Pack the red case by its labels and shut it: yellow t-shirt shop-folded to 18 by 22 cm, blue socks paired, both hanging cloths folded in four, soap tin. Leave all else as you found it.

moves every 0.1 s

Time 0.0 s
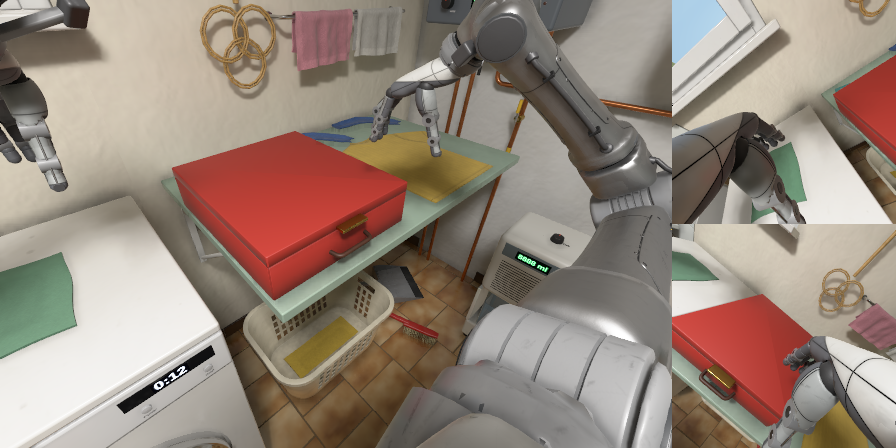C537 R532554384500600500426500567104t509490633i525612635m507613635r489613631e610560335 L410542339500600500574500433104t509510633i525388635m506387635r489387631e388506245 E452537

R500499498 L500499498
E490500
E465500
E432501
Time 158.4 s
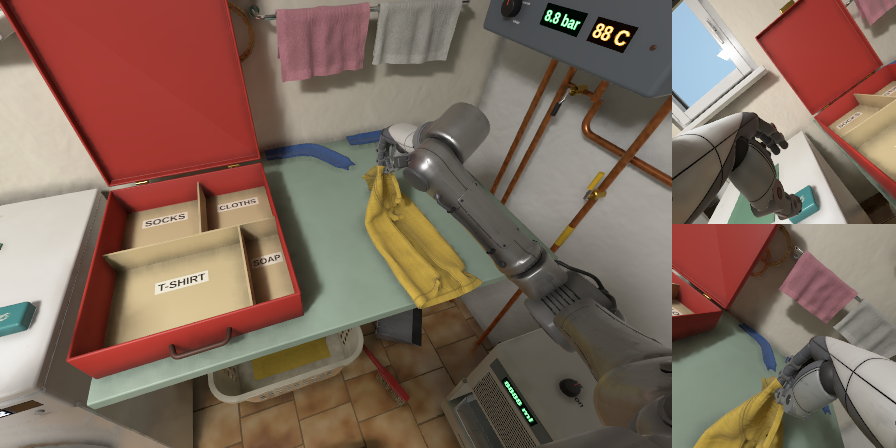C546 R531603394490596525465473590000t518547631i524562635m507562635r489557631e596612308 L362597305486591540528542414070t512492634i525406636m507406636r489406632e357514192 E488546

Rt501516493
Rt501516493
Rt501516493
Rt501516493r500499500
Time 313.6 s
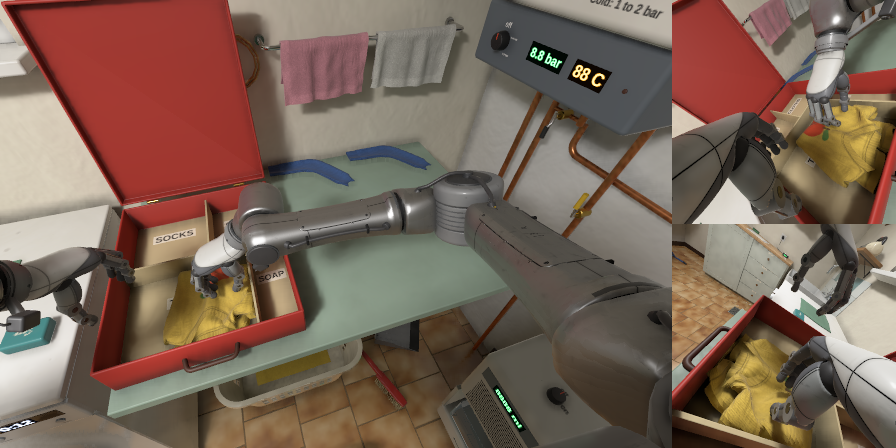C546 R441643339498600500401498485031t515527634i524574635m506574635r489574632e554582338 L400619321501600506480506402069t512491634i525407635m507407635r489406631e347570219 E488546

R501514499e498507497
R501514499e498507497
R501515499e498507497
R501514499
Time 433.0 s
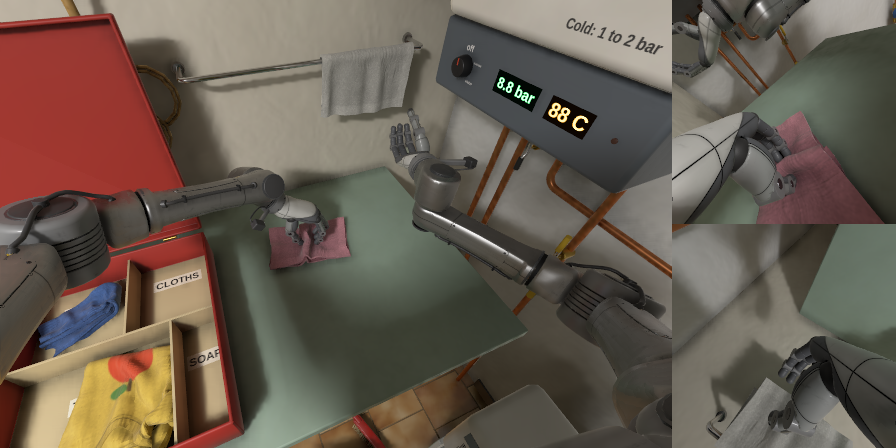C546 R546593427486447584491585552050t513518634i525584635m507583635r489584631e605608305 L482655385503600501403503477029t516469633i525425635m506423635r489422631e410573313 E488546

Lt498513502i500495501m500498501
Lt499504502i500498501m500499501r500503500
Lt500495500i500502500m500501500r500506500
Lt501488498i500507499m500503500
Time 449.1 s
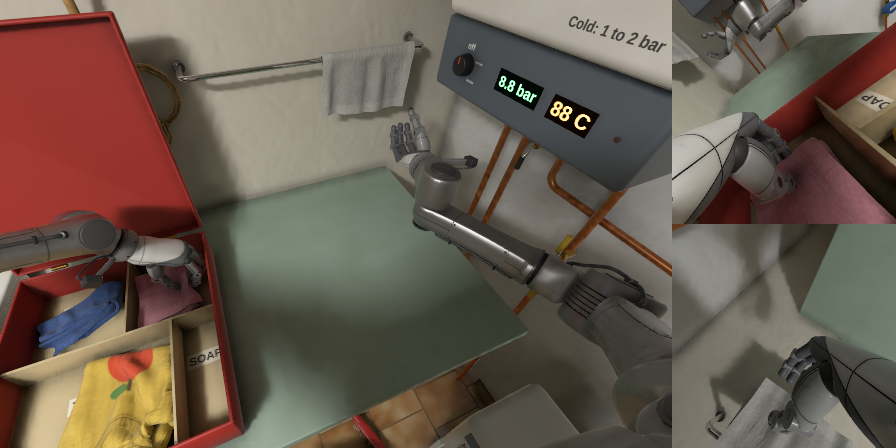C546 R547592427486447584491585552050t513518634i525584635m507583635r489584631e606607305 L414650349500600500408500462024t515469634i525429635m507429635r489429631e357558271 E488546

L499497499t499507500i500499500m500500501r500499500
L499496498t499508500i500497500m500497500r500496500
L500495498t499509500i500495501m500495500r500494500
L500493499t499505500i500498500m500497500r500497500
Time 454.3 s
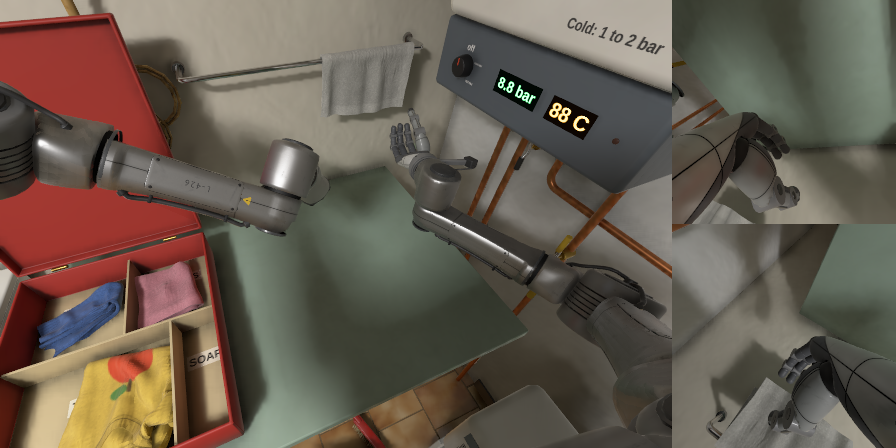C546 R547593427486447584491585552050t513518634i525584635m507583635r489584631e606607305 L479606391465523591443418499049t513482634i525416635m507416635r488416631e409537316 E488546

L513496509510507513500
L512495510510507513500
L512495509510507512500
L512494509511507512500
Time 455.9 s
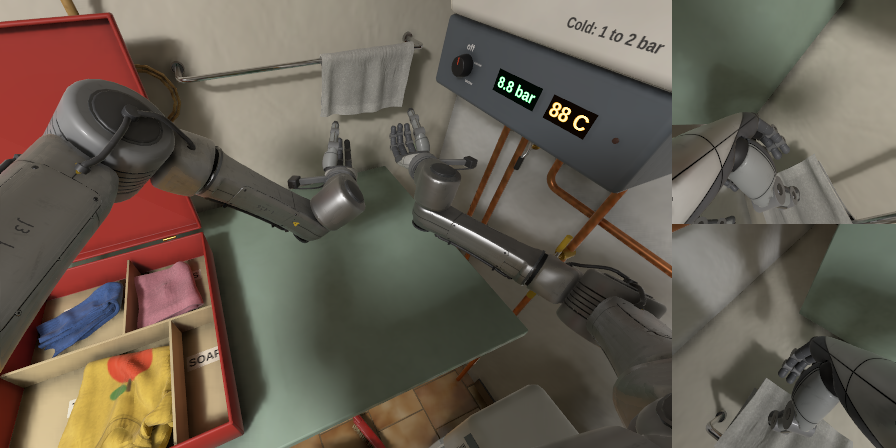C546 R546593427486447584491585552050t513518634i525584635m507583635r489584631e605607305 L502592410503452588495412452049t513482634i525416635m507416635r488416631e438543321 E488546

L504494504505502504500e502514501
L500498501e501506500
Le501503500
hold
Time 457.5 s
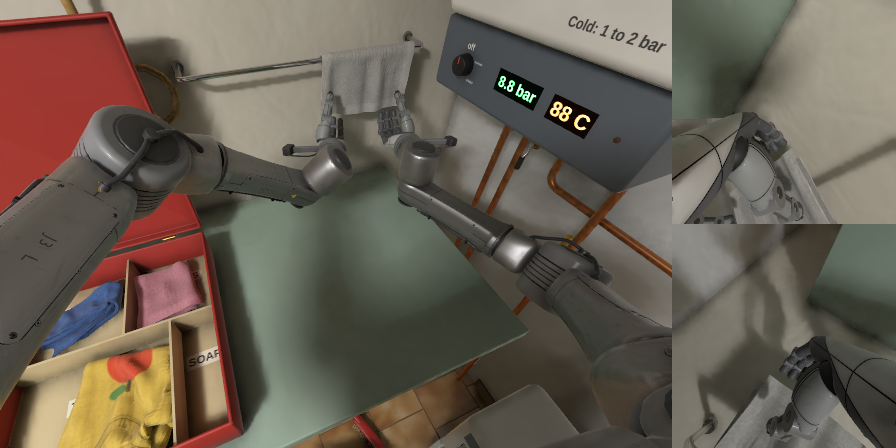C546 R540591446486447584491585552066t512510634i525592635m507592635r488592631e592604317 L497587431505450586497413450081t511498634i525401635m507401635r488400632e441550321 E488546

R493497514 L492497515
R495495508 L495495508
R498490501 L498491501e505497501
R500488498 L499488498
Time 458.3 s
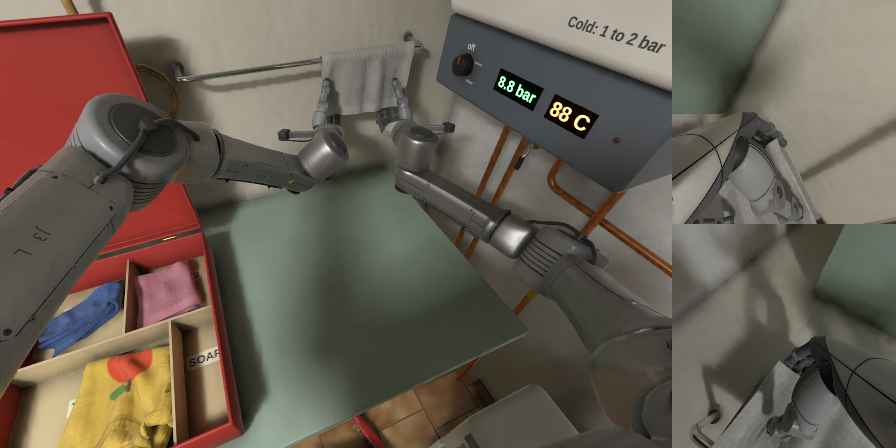C546 R539585449486447584491585552066t512510634i525592635m507592635r488592631e590599321 L495581435505450587497413450081t511498634i525401635m507401635r488400632e441547321 E488546

R500495495 L501496491
R501496493 L502497489
R502497493 L503497489
R502497493 L502498490
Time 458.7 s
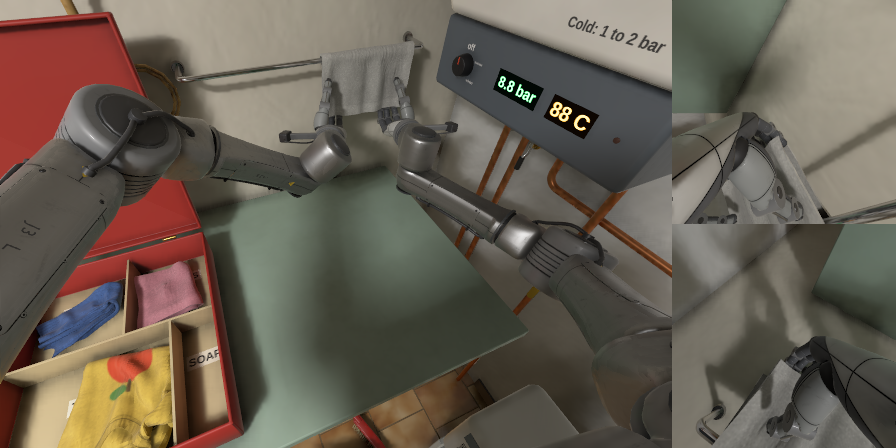C546 R540584447486447584491585552066t512510634i525592635m507592635r488592631e592598320 L497580431505450587497413450081t511498634i525401635m507401635r488400632e440545321 E488546

R501497494 L502498490
R500496495 L501496493
R500496496 L500495495
R500495497 L499494496
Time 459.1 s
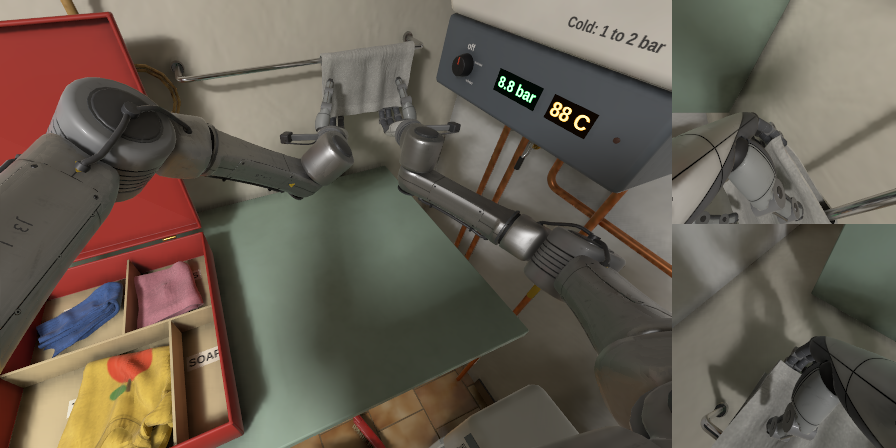C546 R540583446486447584491585552066t512510634i525592635m507592635r488592631e594598319 L497579429505450587497413450081t511498634i525401635m507401635r488400632e439543321 E488546

R499495497 L499494496
L499495497
hold
hold
hold
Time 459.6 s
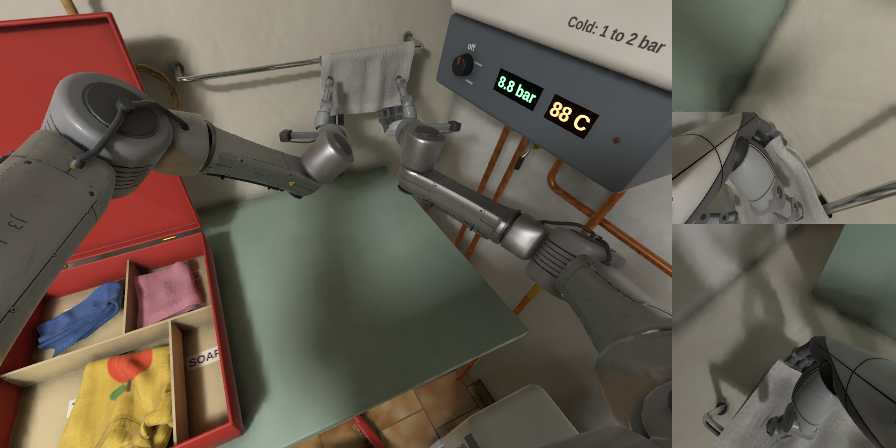C546 R540582445486447584491585552066t512510634i525592635m507592635r488592631e595598319 L497578428505450587497413450081t511498634i525401635m507401635r488400632e439542321 E488546

hold
hold
R499497497 L498498497
hold
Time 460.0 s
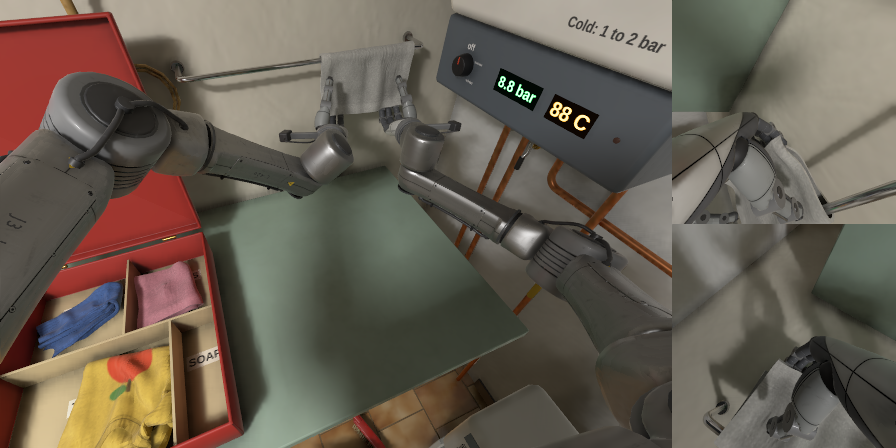C546 R540582445486447584491585552066t512510634i525592635m507592635r488592631e595598319 L497578428505450587497413450081t511498634i525401635m507401635r488400632e438542321 E488546

R499498498 L498498498
hold
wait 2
R499498498 L500501496
R500498497 L500503494
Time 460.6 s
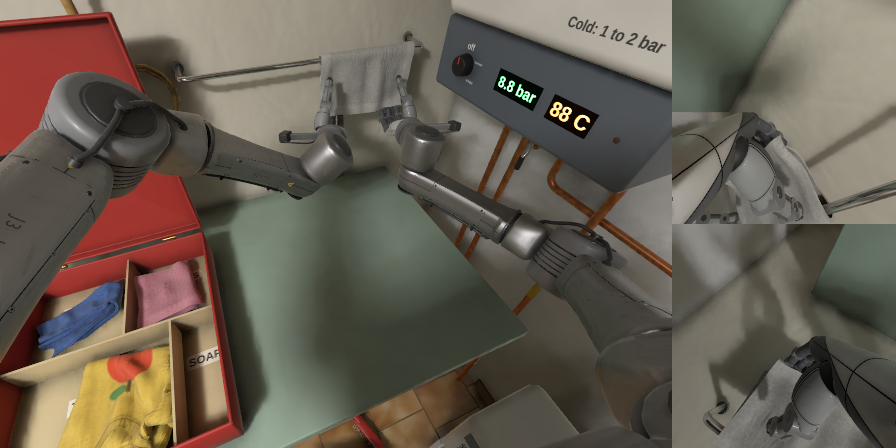C546 R540582445486447584491585552066t512510634i525592635m507592635r488592631e595598319 L497579428505450587497413450081t511498634i525401635m507401635r488400632e438542321 E488546

R500498496 L500503494
R500498496 L500503494
R500498496 L501501493
L501500492
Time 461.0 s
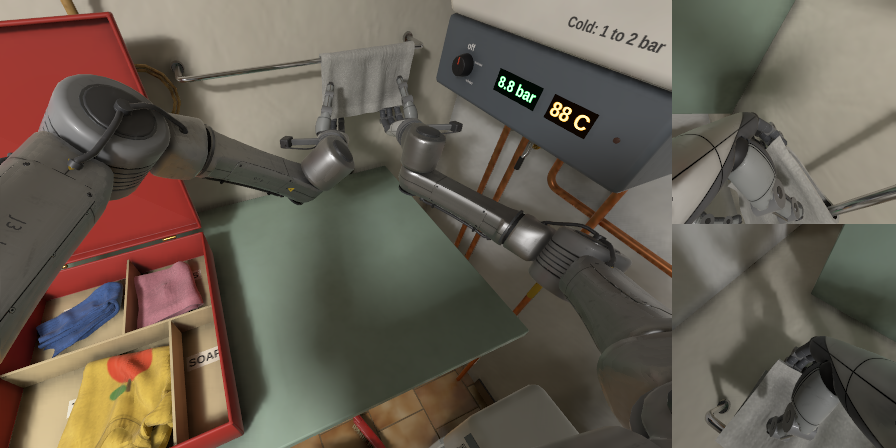C546 R541582444486447584491585552066t512510634i525592635m507592635r488592631e596598319 L498580425505450587497413450081t511498634i525401635m507401635r488400632e438542321 E488546

R500498496 L501498492
R500498496 L501499491
R500498496 L501498492e503498500
L501499492
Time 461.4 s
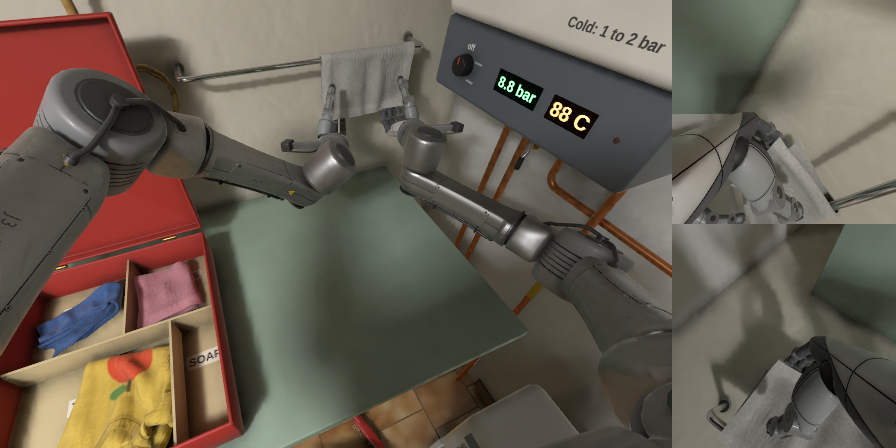C546 R541582443486447584491585552066t512510634i525592635m507592635r488592631e597598318 L498580423505450586497413450081t511498634i525401635m507401635r488400632e437541321 E488546

R500498497e496504500 L501499494
R500498496
R500499496 L499499498
R501498497 L499498497
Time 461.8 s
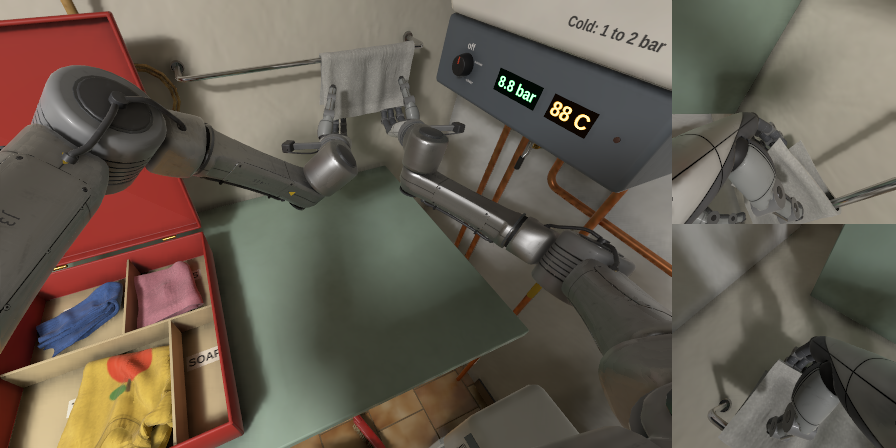C546 R541582442486447584491585552066t512510634i525592635m507592635r488592631e597599318 L499580422505450586497413450081t511498634i525401635m507401635r488400632e438540321 E488546

R500498497 L499496497
R500498496 L499494498
R500498496 L499493499
R500498497 L499493499
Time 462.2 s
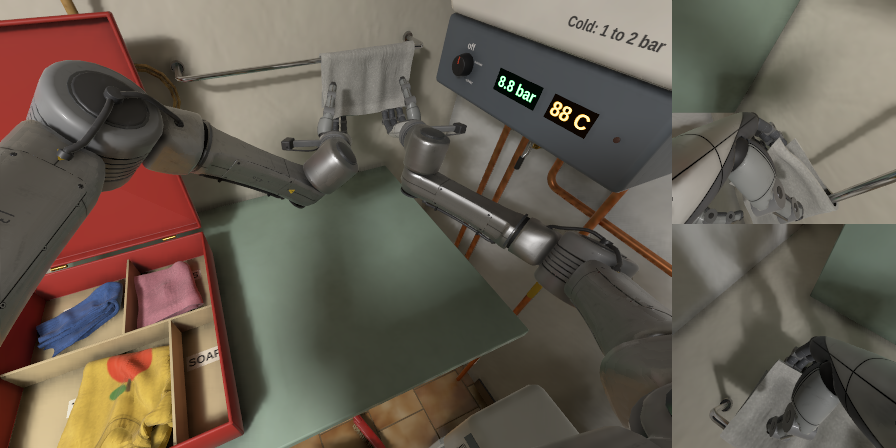C546 R542581442486447584491585552066t512510634i525592635m507592635r488592631e598599317 L499578422505450587497413450081t511498634i525401635m507401635r488400632e437539321 E488546

hold
R499498498
hold
L499498498
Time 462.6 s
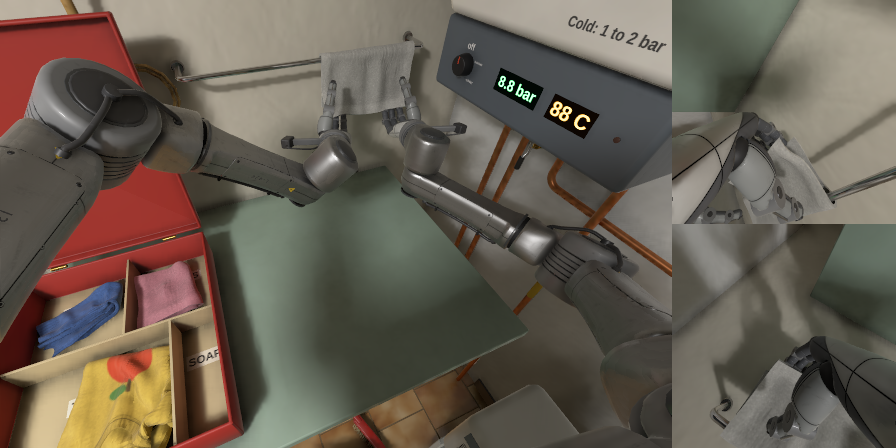C546 R542581441486447584491585552066t512510634i525592635m507592635r488592631e598599317 L499577422505450587497413450081t511498634i525401635m507401635r488400632e437538321 E488546

hold
hold
hold
hold
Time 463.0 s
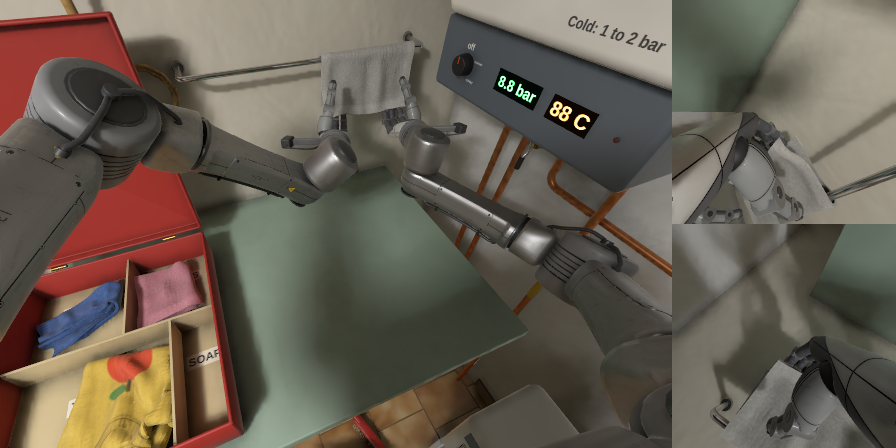C546 R542581441486447584491585552066t512510634i525592635m507592635r488592631e598599317 L499577422505450587497413450081t511498634i525401635m507401635r488400632e437538321 E488546

hold
hold
hold
hold
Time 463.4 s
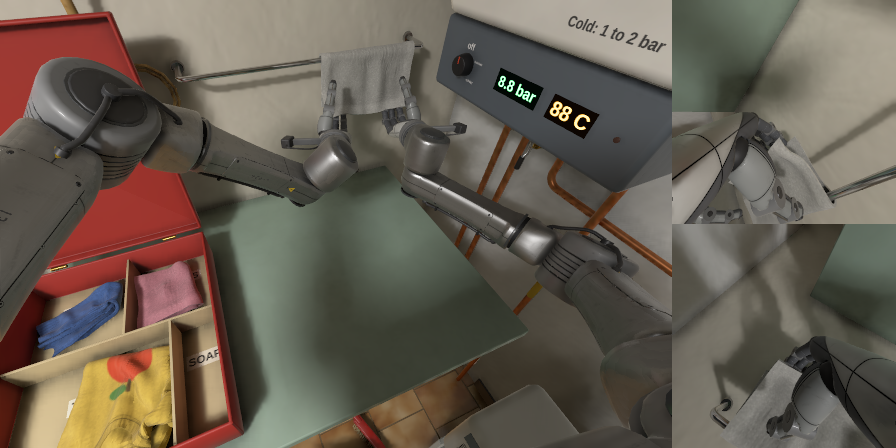C546 R542581441486447584491585552066t512510634i525592635m507592635r488592631e598599317 L499577422505450587497413450081t511498634i525401635m507401635r488400632e437538321 E488546

hold
hold
hold
Rt500501500i500499500m500499500r500499500 L499500499t500498500i500502500m500502500r500502500
R499499499 L499501500t500496500i500503500m500501500r500505500
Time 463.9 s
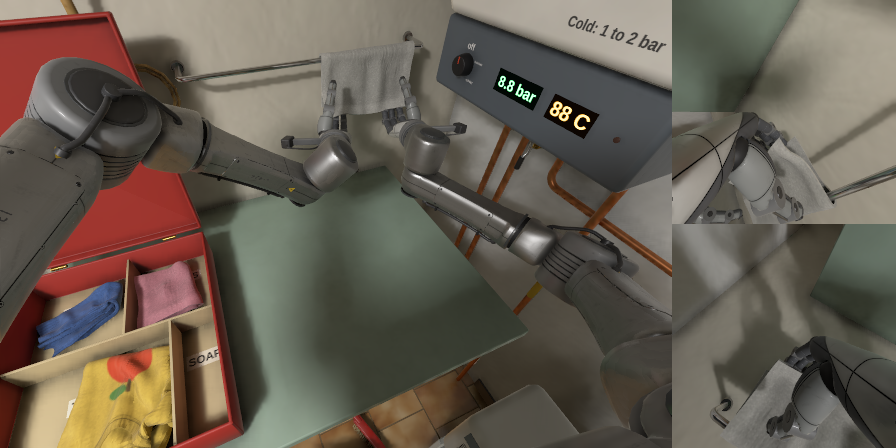C546 R542581441486447584491585552066t512510634i525592635m507591635r488592631e598599317 L499577422505450587497413450080t511498634i525401635m507401635r488400631e437538321 E488546

L499501501t500486501i500509501m500504500r500507500
L499501501t500499500i500503500m500502500r500501500
L500501500t500499500i500504500m500505500r500502500
Rt500501500r500498500 L500501500t500500499i500502500m500505500r500504500
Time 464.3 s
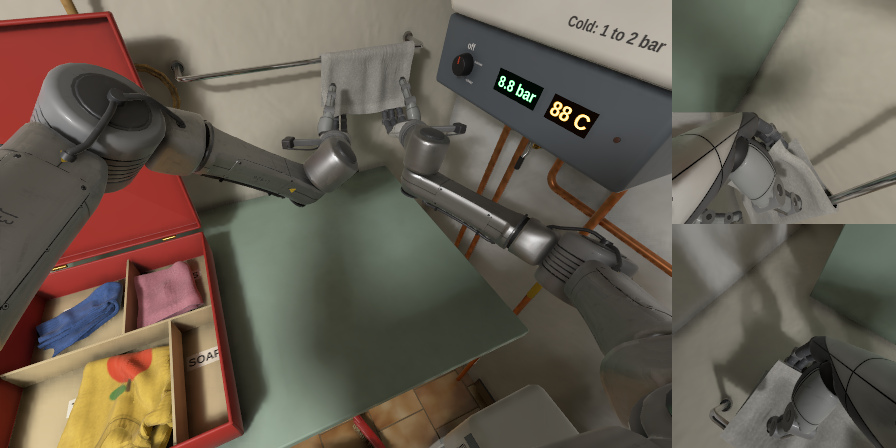C546 R542582442486447584491585552064t512511634i525591635m507591635r488591631e598599317 L499578423505450586497413450070t512492634i525407636m507404635r488404632e438540321 E488546

R500499498t500505500i500497500m500498500r500495500 L499501500t500499500i500504500m500505500
R499500499t500502500i500498500r500499500 L499501501t500497500i500504500m500505500r500505500
R499501500m500499500r500497500 L499502501t501496500i500504500m500505500r500504500
R499501500t500509499i500494500m500497499r500495500 L500502500t501497500i500504500m500505500r500505500
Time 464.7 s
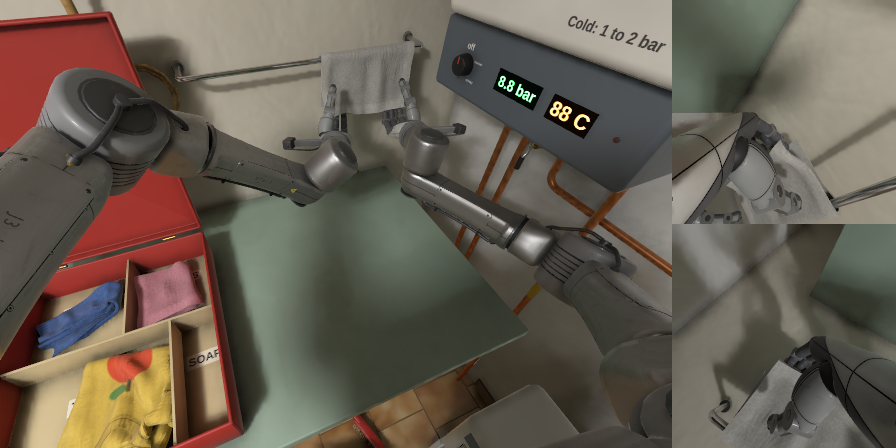C546 R542582442486447584491585552060t513514634i525589635m507589635r489588631e597599317 L499579424505450586497413450062t512489634i525412636m507411635r488411631e438541321 E488546

R499501500t500501500i500498500m500498500r500499500 L500501500t501497500i500504500m500505500r500504500
R499501500t500503500i500496500m500495500r500497500 L500500500t501496500i500505500m500505500r500505500
Rt500502500i500496500m500496500r500497500 L499501501i500504500m500504500r500504500
R498501499m500495500r500495500 L499501501t501496500i500505500m500504500r500505500
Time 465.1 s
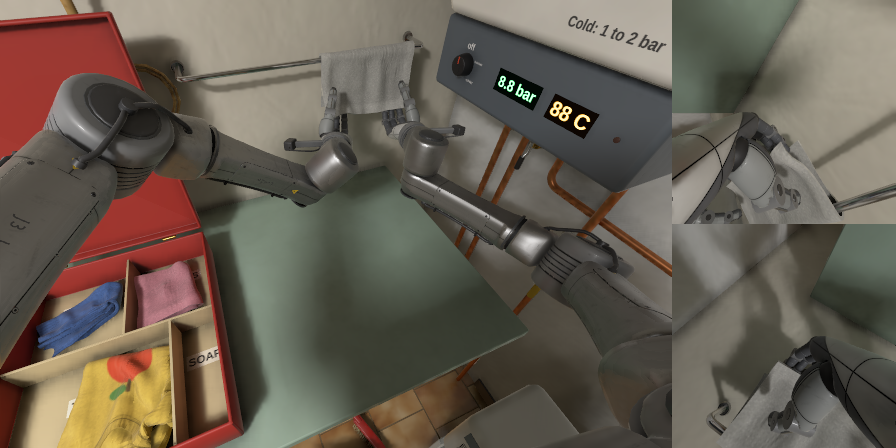C546 R542583442486447584491585552051t513517634i525584635m507585635r489584631e597599317 L499580425505450587497413450052t513485634i525417636m507417635r489416632e439542321 E488546

R498501500t501504500i500495500m500495500r500496500 L499501500t501496500i500504500m500504500r500504500
R499501500t500503500i500496500m500495500r500495500 L499501500t501496500i500505500m500505500r500504500
R500501500t500503500i500496500m500495500r500496500 L499501500t501495500i500504500m500504500r500504500
R499501500t500503500i500496500m500495500r500495500 L499501500t501495500i500504500m500504500r500505500
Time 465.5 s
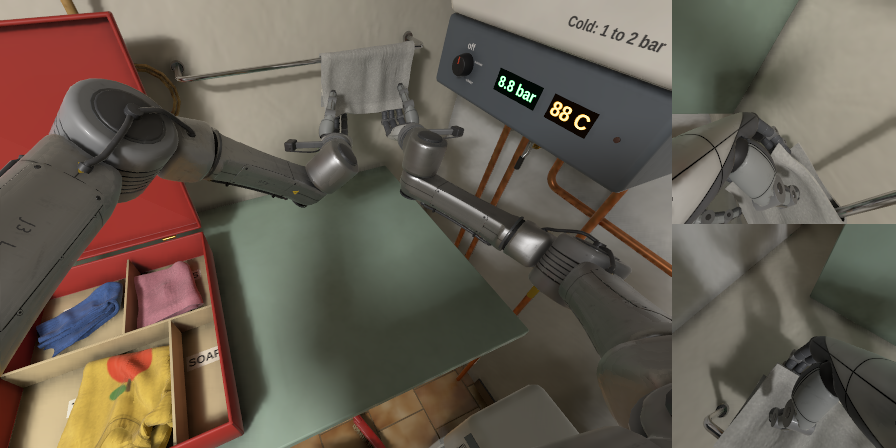C546 R542584443486447584491585552041t514522634i525579635m507579635r489578631e596600317 L499581425505450586497413450042t514480634i525422636m507422635r489421632e440543321 E488546

R499501500t500503500i500496500m500495500r500496500 L499501500t501495500i500504500m500504500
R499501500t500503500i500496500m500495500r500496500 L499501500t501495500i500504500m500504500r500504500
R499501500t500503500i500496500m500496500r500496500 L499502500t501496500i500504500m500504500r500504500
R498501500t501503500i500496500m500496500r500496500 L499502499t501496500i500504500m500504500r500505500
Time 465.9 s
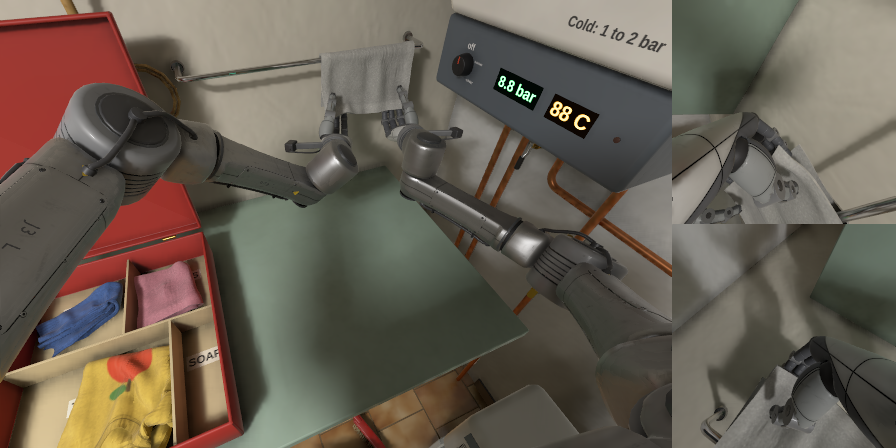C546 R542585444486447584491585552033t514525634i525574635m507573635r489573631e595601317 L499583426505450586497413450031t514474634i525427636m507427635r489426632e440545321 E488546

R498501500t500503500i500496500m500496500r500496500 L499502499t501496500i500504500m500504500
R499501500t501505500i500496500m500495500r500496500 L499501500t501496500i500504500m500505500r500504500
Ri500496500m500496500r500496500 L500501500t501496500i500504500m500504500r500504500
R499501500t501504500i500496500m500496500r500495500 L500501500t501496500i500505500m500504500r500505500
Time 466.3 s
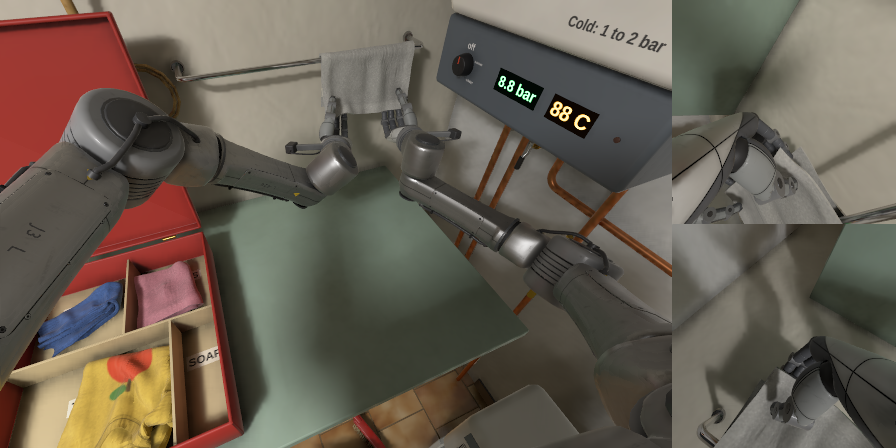C546 R541586444486447584491585552023t515529634i525569635m506567635r489568631e594601317 L500584427505450587497413450021t515470634i525432636m507432635r489432632e441546321 E488546

R499501500t500503500i500496500m500496500 L499501500t501496500m500504500r500504500
R499501500t501505500i500496500m500496500r500496500 L498501500t501496500i500505500m500504500r500504500
R499501500t501507500i500496500m500496500r500496500 L498501499t501496500m500504500r500504500
R499501500t501503500i500496500m500496500r500495500 L499501499t501496500i500505500m500504500r500505500
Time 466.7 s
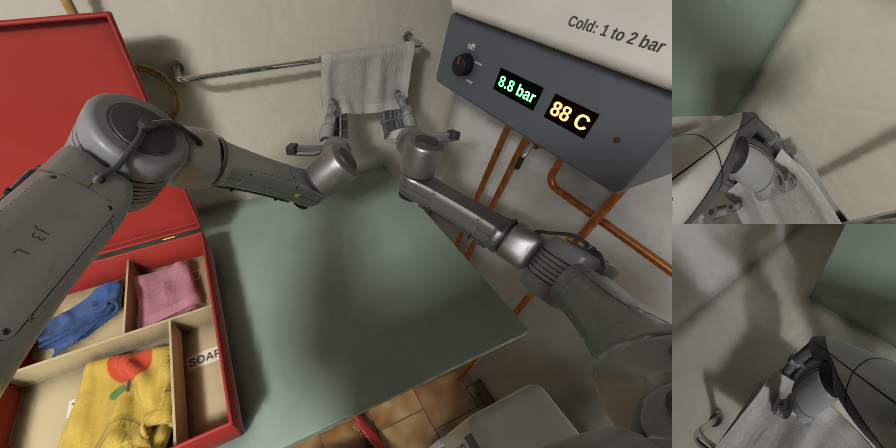C546 R541588445486447584491585552013t516535634i525564635m506563635r489563631e593602317 L499585427505450586497413450012t516465634i525437636m507437636r489437632e441547321 E488546

R499500500t500503500i500496500m500495500r500495500 L499501500t501496500i500506500m500506500r500506500
R499500499t500503500i500496500m500495500r500495500 L499501500t501496500i500506499r500506500
R499500499i500495500m500495500r500495500 L499501499t501496500i500507499m500506499r500506500
Rt501503500i500495500m500495500r500495500 Lt501496500i500506499m500506500r500506500
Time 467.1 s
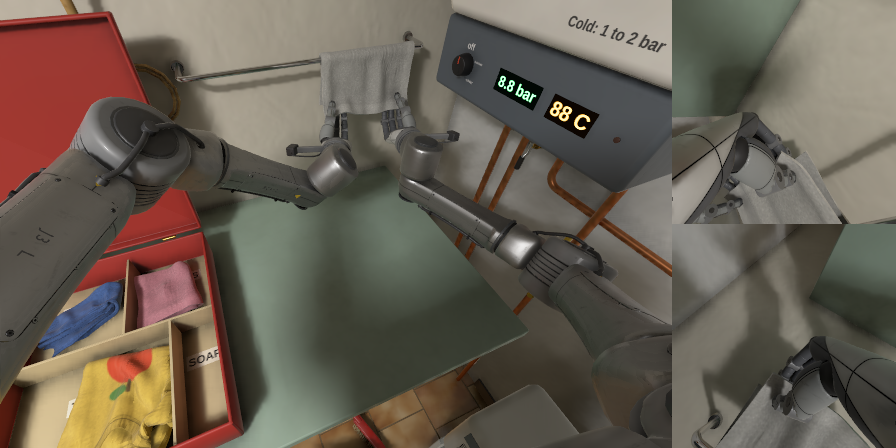C546 R541589446486447584491585552004t517538634i525559635m506557635r489557631e593602317 L499586428505450586497413450001t517461634i525444636m507443636r489444632e442548321 E488546

Rt501504500i500495500m500495500r500495500 Lt501495500r500505499
Ri500495500m500495500r500496500 Lt501494500m500505500
Rt501505500i500494499 Lt501491497i499505498m500504498
Rt501506500 Lt503478492i497512495m499508495
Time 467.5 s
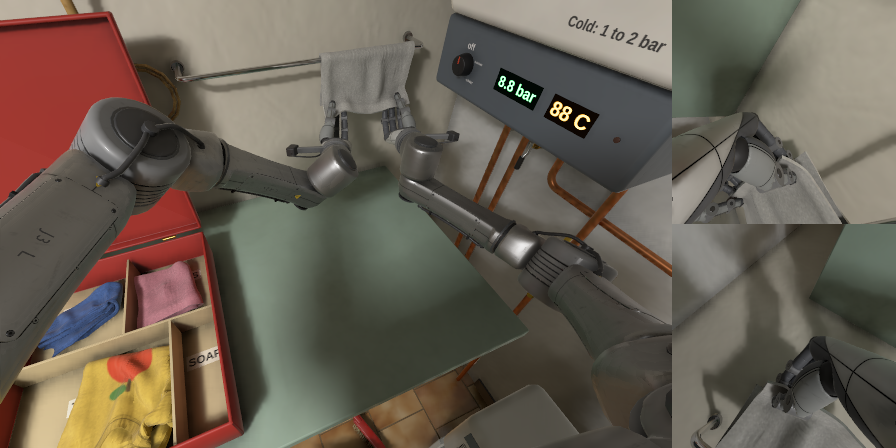C546 R541589446486447584491585552000t516538635i526555636m507554637r489552632e593602318 L500586428505450586497413450000t516461636i526445636m507445637r489448631e442548321 E488546

Rt501510497i498495498m500495497 Lt504467486i495518492m498512494
Rt503523492i496488495m499492495 Lt504465484i494519491m498513493
Rt504533485i494481491m499488493 Lt504466484
Rt504535484i495480491 Lt504466484i495519491
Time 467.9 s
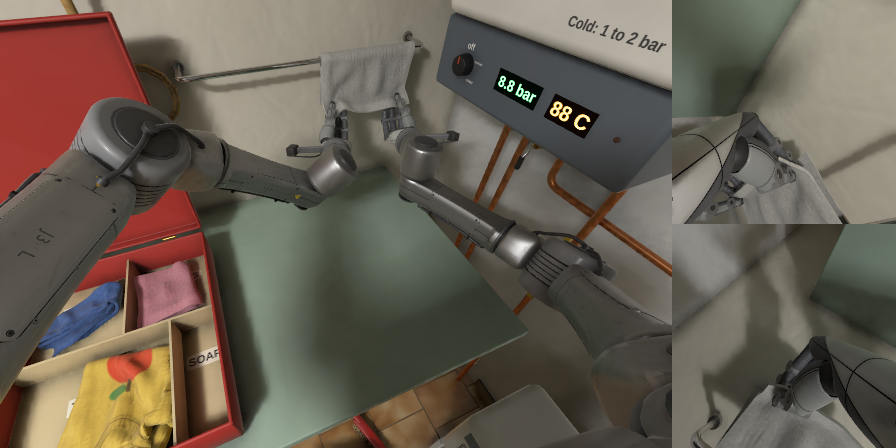C546 R541589446486447584491585552000t517540635i525554636m508554636r489552632e593602318 L499586428505450586497413450000t517459635i525447635m502448636r489450631e442548321 E488546

Rt504534484 Lt504467485m503510495r500499501
Rt504534485 Lt504467485
Rt504534484 Lt504467485
Rt504534484 Lt504467485
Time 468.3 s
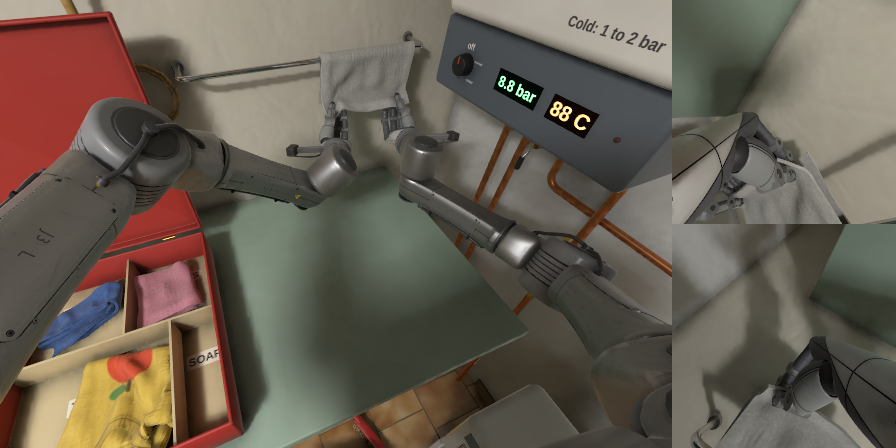C546 R541589446486447584491585552000t517540635i524553635m509553636r489552632e593602318 L500586428505450586497413450000t517458635i526447635m505448636r489449631e442548321 E488546

Rt504534484 Lt504467485
Rt504534484 Lt504467485
Rt504534484 Lt504467485
Rt504534484 Lt504467485
Rt504534484e485512497 Lt504467485
Rt504534484e476522493 Lt504467485
R499499498t504534484e472524492 Lt504467485
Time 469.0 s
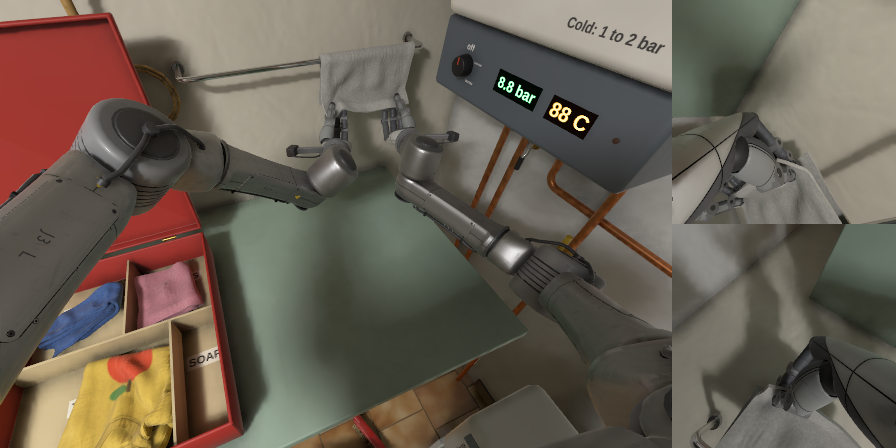C546 R541589446486447584491585552000t517540635i524553635m509553636r489552632e588607316 L499586428505450586497413450000t517458635i526446636m505447636r489449631e442548321 E488546

Rt504534484e470523493 Lt504467485m500511494
Rt504534484e468521493 Lt504467485
Rt504534484e471516495 Lt504467485
Rt504534484 Lt504467484
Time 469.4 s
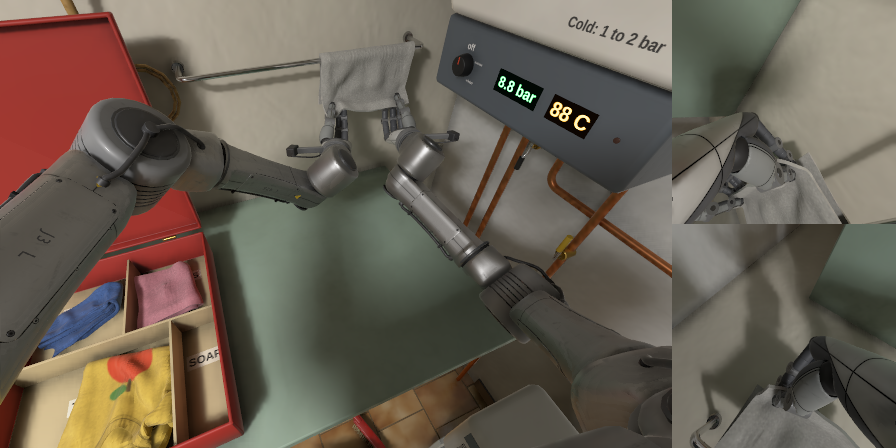C546 R541589446485447584491585552000t517540635i524553635m509553636r489552632e578615312 L500586428505450586497413450000t517458635i526446636m502448636r488450631e442548321 E488546

Rt504534484 Lt504467485
Rt504534484 Lt504467485
Rt504534484 Lt504467485
Rt504534484 Lt504467485
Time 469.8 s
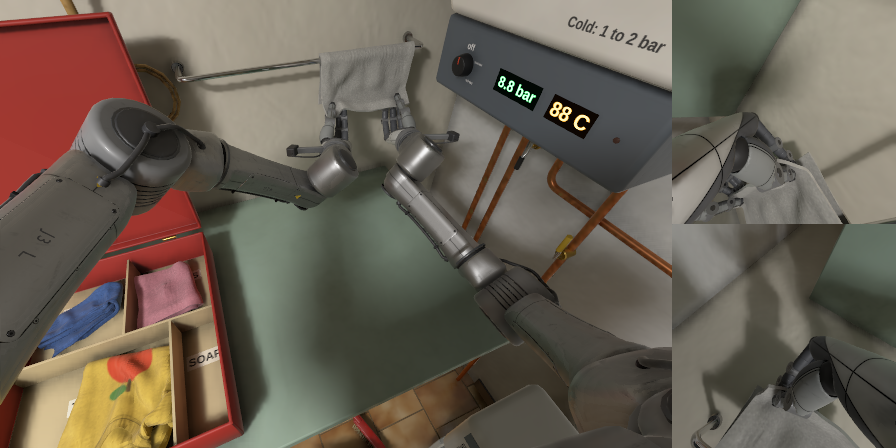C546 R541589446486447584491585552000t517540635i524553635m509553636r489552632e577616312 L500586428505450586497413450000t517458635i526446636m502448636r488450631e442548321 E488546

Rt504534484 Lt504468484
Rt504534484 Lt504468484
Rt504534484 Lt504467484
R501498493499500499500t504534484 L500498493499500500500t504467485
R503496484497500499500t504534484 L501498482497500499500t504467485
R505495477496499498500t504534484 L501498475496499498500t504467485e492486501
